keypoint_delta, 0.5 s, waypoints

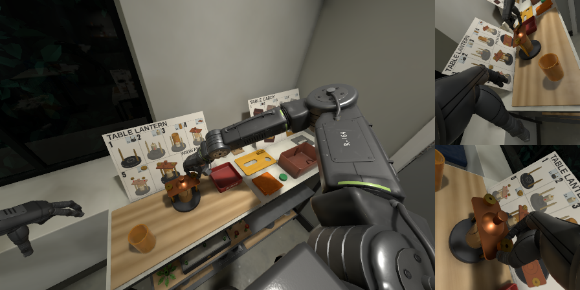R -90 456 357, 2 100 0, -94 3 33, 10, tips 13 24 104, 12 57 105, 5 37 53, -8 34 49, -18 34 44. L -392 385 137, 0 100 0, -49 0 -87, 81, tips 13 11 103, 20 -89 104, 5 -90 105, -9 -34 55, -18 -33 50. Base. Camera 592, 0 64 77, 100 0 0

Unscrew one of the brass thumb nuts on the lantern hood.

R502500502481500524507498480t499512497i503485496m500500500r500501499l500501499 L500500500t500500500m500500500r500500500l500500500 B500500500
